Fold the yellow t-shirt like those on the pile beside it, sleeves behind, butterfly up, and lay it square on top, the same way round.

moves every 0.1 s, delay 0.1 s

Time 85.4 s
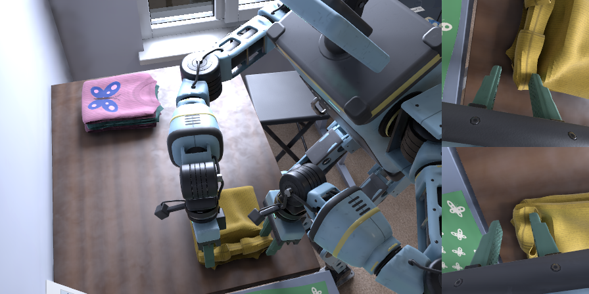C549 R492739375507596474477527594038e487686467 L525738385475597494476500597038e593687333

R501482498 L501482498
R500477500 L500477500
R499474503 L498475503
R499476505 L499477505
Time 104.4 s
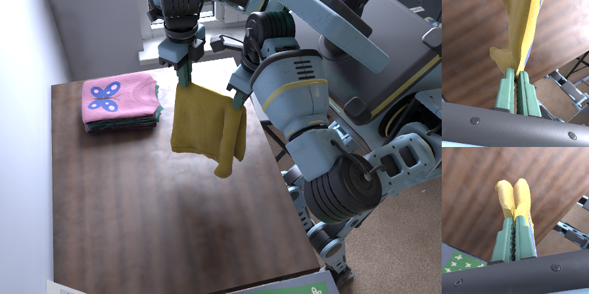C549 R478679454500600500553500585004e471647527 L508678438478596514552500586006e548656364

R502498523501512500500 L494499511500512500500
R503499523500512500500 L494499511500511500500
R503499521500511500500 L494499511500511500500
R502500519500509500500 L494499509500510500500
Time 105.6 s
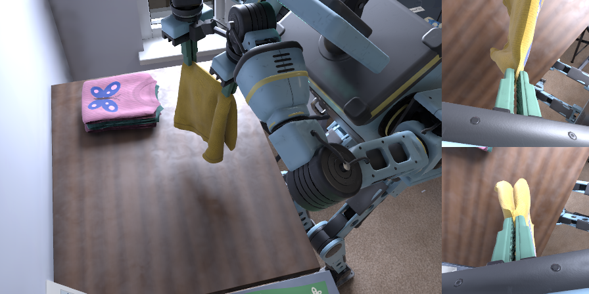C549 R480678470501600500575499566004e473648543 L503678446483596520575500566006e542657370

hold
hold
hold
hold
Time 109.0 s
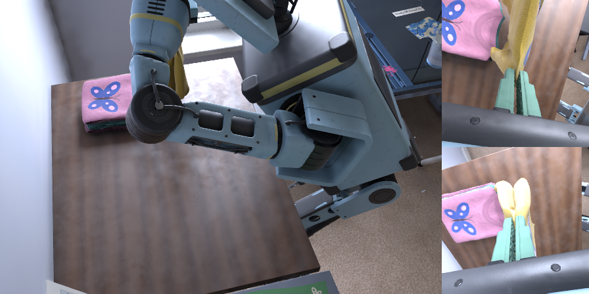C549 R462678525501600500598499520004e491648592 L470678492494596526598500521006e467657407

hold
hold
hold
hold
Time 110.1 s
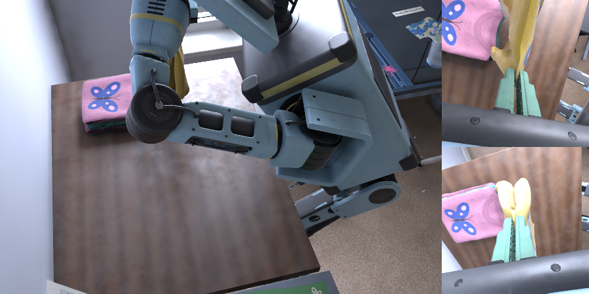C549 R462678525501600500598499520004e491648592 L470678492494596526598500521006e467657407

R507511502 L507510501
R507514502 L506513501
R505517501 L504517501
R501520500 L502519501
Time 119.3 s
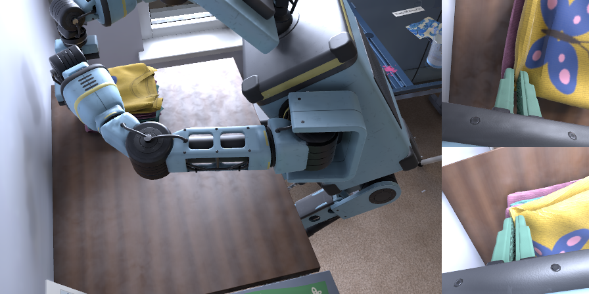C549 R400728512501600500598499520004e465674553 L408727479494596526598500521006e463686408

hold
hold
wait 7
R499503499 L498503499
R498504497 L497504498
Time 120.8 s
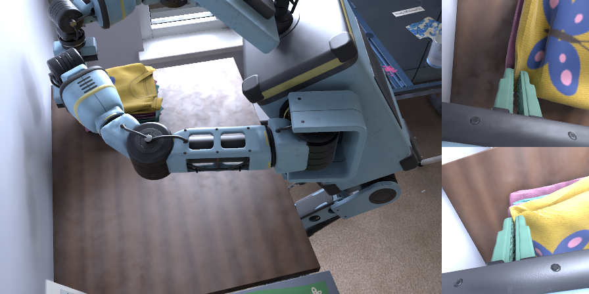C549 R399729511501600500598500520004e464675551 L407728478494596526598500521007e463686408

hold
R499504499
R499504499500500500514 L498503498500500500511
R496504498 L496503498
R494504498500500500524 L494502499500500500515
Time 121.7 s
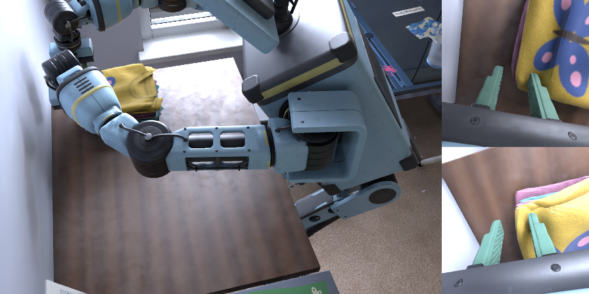C549 R396729510501600500598499520034e464675546 L404729477495596526598500521034e463686410

R495494499 L495492499
R496489500 L496488500
R498482499 L498483500
R500477499 L500477500
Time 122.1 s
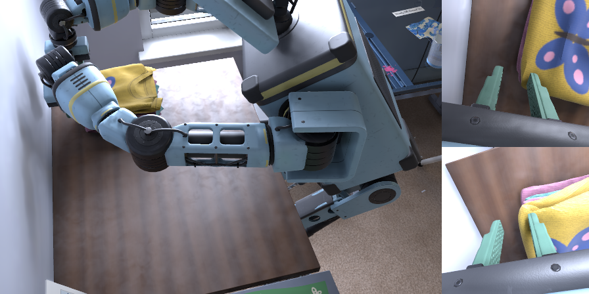C549 R394727510501600500598499520034e463675542 L402725477495597525598500521034e463684412

R505473501 L505473501
R510472502 L509472503
R513475503 L513475503
R515481503 L515481503e501490491
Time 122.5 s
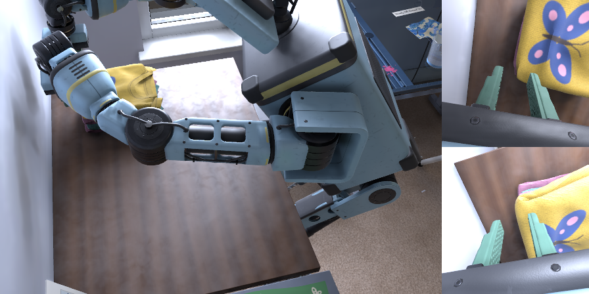C549 R395715510500600500598500520034e464669544 L404714478494597526598500521034e463679412

R510490502 L510491501e502493491
Le500497498
R500501500 L499500500
hold
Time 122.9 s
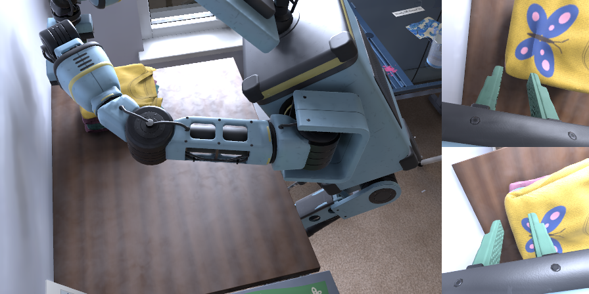C549 R400710511500600500598500520034e465666550 L408709478494597525598500521034e463676410

R501499501500500500504 L501499500500500500505
R505497502 L506498498
R510494503500500500512 L512496495501500500514
R518491505 L519492491
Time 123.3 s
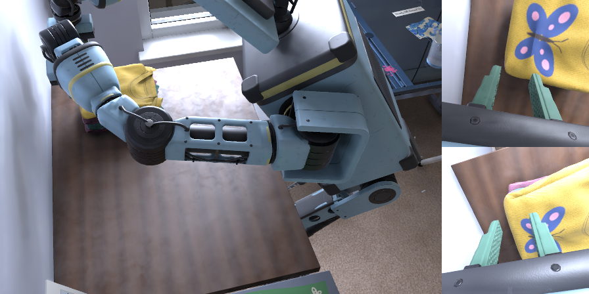C549 R400710511500600500598500520038e466665551 L409709478494597525598500521039e463676409

R525489507500500500512 L526489488500500500512
R530487508 L532487486
R533486509500500500513 L535487484500501500513
R534486509e515489531 L537488482
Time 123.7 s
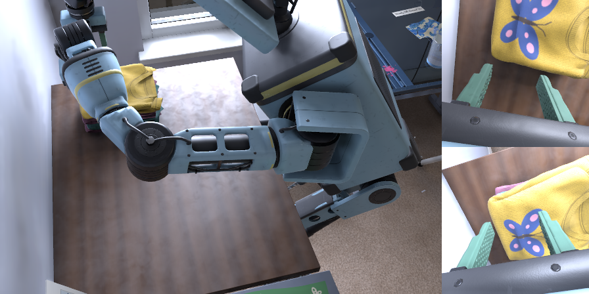C549 R410705514500600500598500520060e469662563 L419705473494596526598501521060e465676398

R535488509500500499512 L537489481500500499512
R535490509 L538490481e510496471
R534493510500500499505 L537493481500500499505e511495472
R534495510 L537495481e512498472
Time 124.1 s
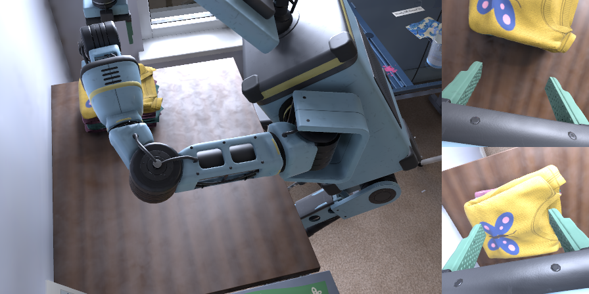C549 R426700518500600500598500520086e475659576 L436700465494596526598501521086e468675384

R534496509500500500504 L537496481500500500504
R534496508 L537497480
R534497508500500499504 L537497480500500499504
R534498508 L537497480
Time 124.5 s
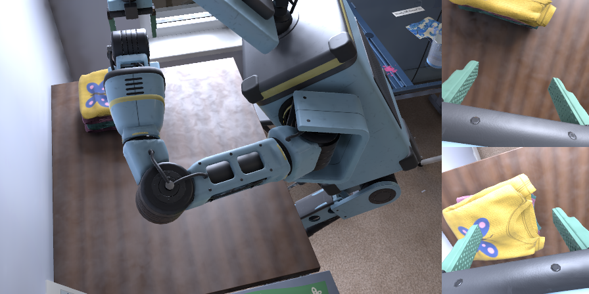C549 R439698522499600500598501520095e482658586 L450698458493596526598501521095e474675372

R534498508500500500504 L537497479500500499504
R534498508e517497518 L537498479
R534498508500500499503 L537498478500501499503
R534498508 L537498478
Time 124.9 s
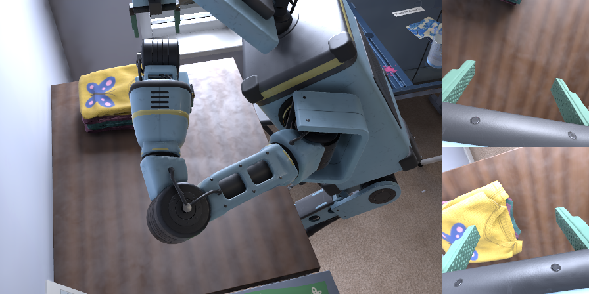C549 R455697526499600500598501520103e489658594 L468697447493596526598501521103e481675362

R533499508500500499503 L536499478499500500503
R530499507 L533499480
R526500506 L528499483500500499500e520497481
R519500504 L521500487e518497486
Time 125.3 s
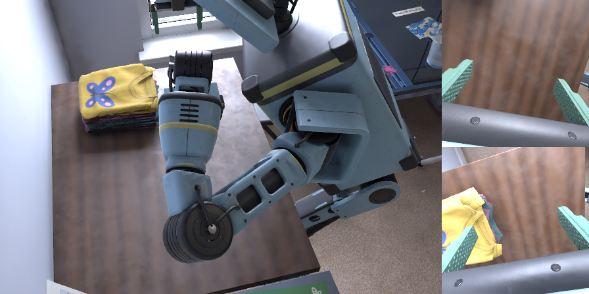C549 R470697529500600500598500520109e495658600 L483696438493596526598502521109e490674352

R513500503 L515500491
R506500502 L507500495
R502500500
L500500500
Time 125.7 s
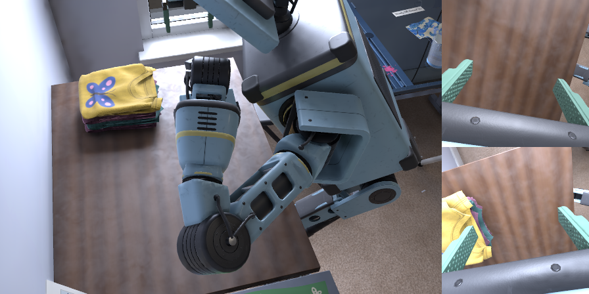C549 R476696531500600500598500520109e498658603 L490696433494596526598501521109e496673348

hold
R499500501
R494500503
R487501505500500500490
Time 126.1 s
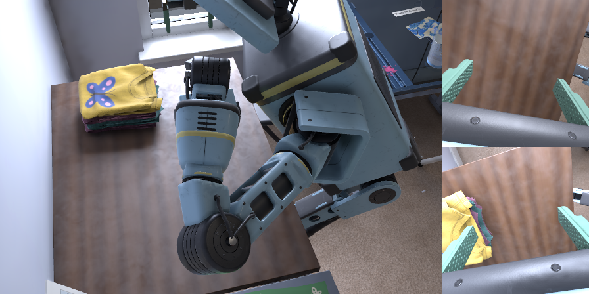C549 R476697531500600500598500520109e498658603 L490696433494596526598500521109e496673348

R480503507
R474505509500500500485
R469507511e497504499
R466510511500500501490
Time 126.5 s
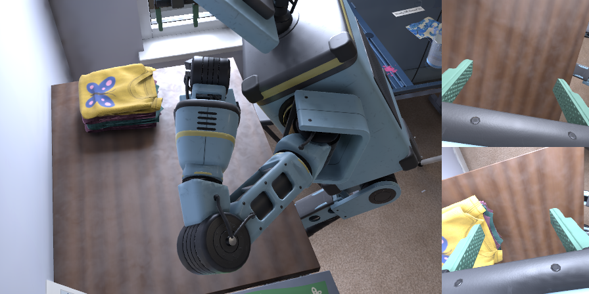C549 R466698534501600499598499520089e497660603 L490696433494596526598500521109e496673348

R466512510
R468514508501500500491
R469515506
R470517505500500501490
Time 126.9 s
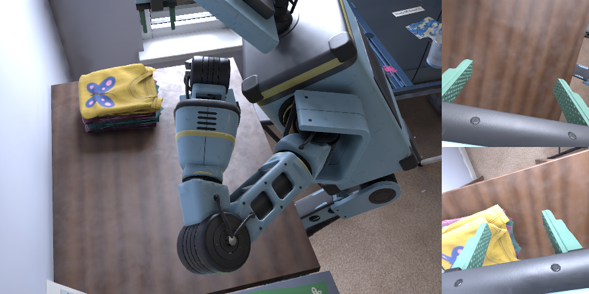C549 R452704538501600500598499520069e494663601 L490696433494596526598500521109e496673348

R473518503
R474519501
R474521498
R474524497e488505489
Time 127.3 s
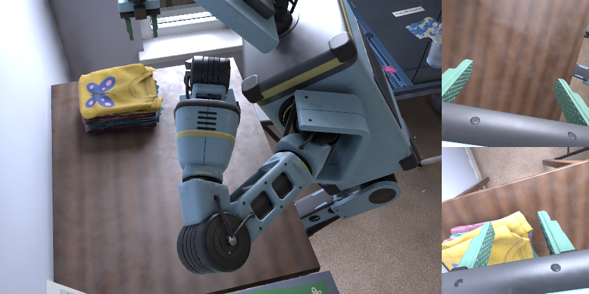C549 R440712539500600500598500520059e489667598 L490696434494596526598500521109e496673348

R478527496e489506490
R483529496
R491529497
R497526499
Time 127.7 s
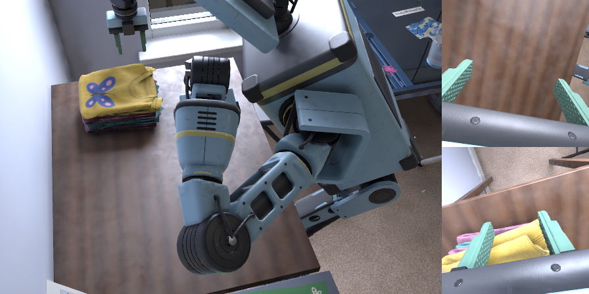C549 R431724537500600500598500520059e484670594 L490696433494596526598500521109e496673348

R500520499
R501514499 L500500500
R500507499
hold
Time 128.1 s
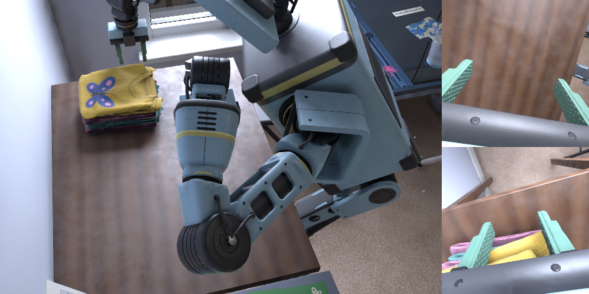C549 R431732537500600500598500520059e483674594 L490696433494596526598500521109e496673348

R500500500
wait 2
R500500499
R500500498
R501500496
R501500494
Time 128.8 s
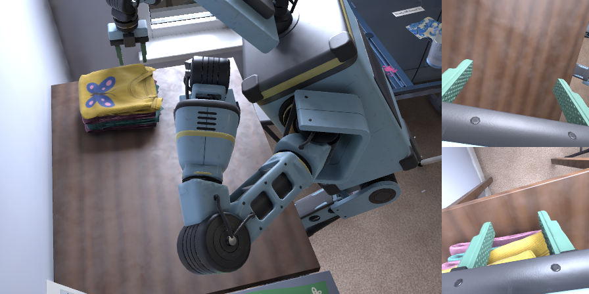C549 R431732537500600500598500520059e483675593 L490696433494596526598500521109e496673348

R501500493
R502500493
R502500493
R502500493
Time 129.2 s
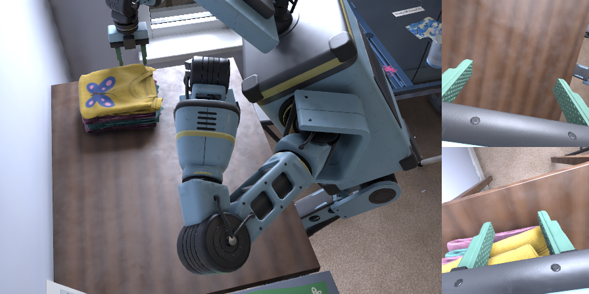C549 R431732534500600500598500520059e482675592 L490696433494596526598500521109e496673348

R501500493
R501500493
R501500493
R502500494
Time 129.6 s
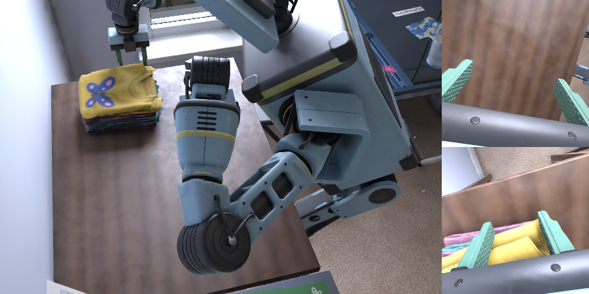C549 R432732531500600500598500520059e481675591 L490696433494596526598500521109e496673348

R501500496500500500497
R500500497500500500496
hold
R500500500500500500503
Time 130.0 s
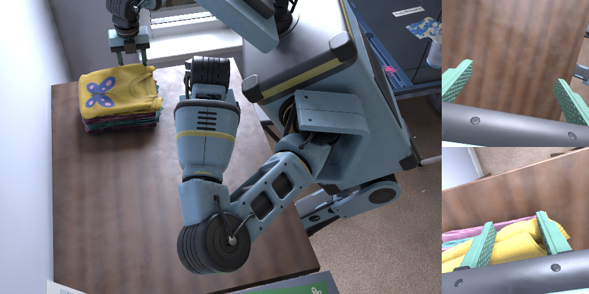C549 R432732529500600500598500520055e480675590 L490696433494596526598500521109e496673348

hold
hold
hold
hold
R499500506
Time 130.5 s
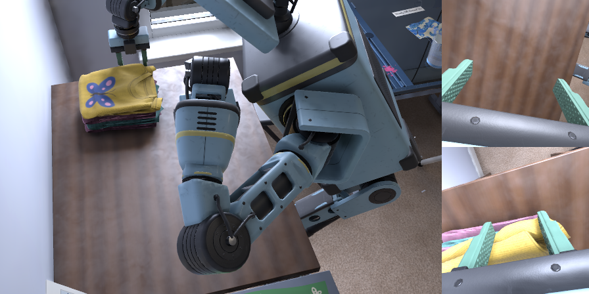C549 R432732529500600500598500520058e480675590 L490696433494596526598500521109e496673348

R498499513
R498496517500501500500
R498491517
R500479514
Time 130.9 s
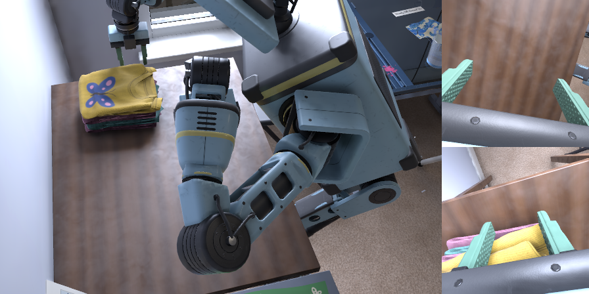C549 R432731533500600500598500520058e482675592 L490696434494596526598500521109e496673348

R503469510500500500510
R508465507e508482505
R513468505500500500514
R519471505
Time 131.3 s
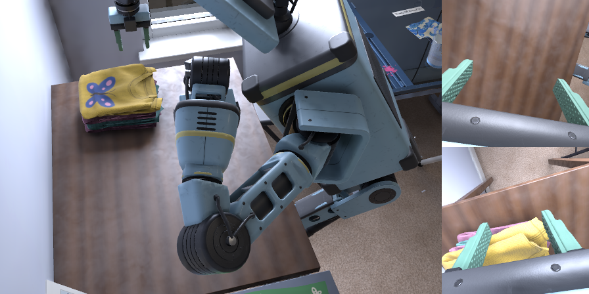C549 R434718538500600500598500519075e485670595 L490696433494596526598500521109e496673348

R524473505500500499509
R527477505
R528481503500500500505
R528484500
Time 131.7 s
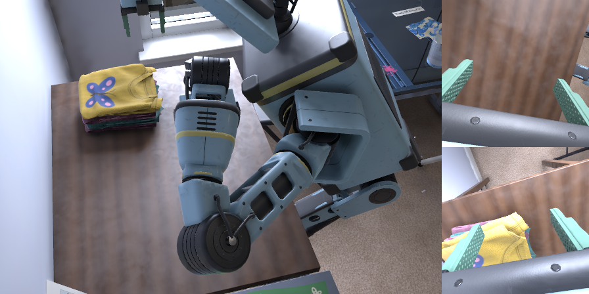C549 R444707540500600500598500519094e491665599 L490696433494596526598500521109e496673348

R528485497500500500505
R530487494
R531488491500500499505
R532490489e507490502
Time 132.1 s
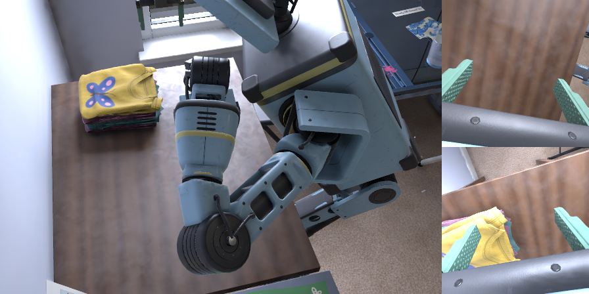C549 R455701539499600500598501519100e496663603 L490696433494596526598500521109e496673348

R532491487500500500504
R531493486
R527496487
R521498489
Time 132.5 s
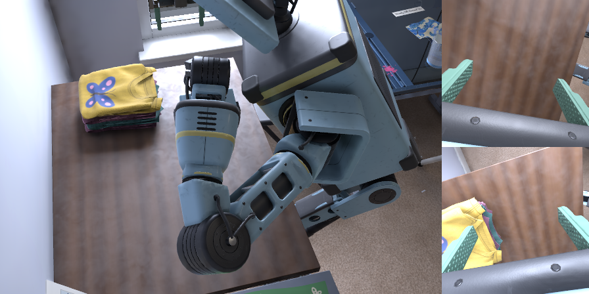C549 R471697533499600500598501519109e498659604 L490696433494596526598500521109e496673348

R515499492
R508500496
hold
hold
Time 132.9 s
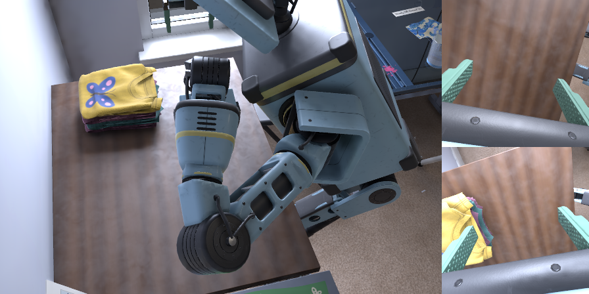C549 R476697530499600500598501519109e498658603 L490696433494596526598500521109e496673348

hold
hold
hold
hold
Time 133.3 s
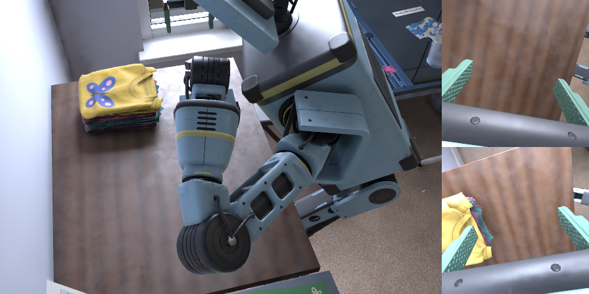C549 R476697530500600500598500519109e498658603 L490696433494596526598500521109e496673348

hold
hold
hold
hold
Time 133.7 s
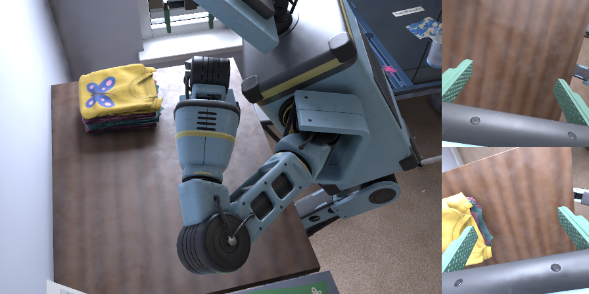C549 R476697530500600500598500519109e498658603 L490696433494596526598500521109e496673348

done
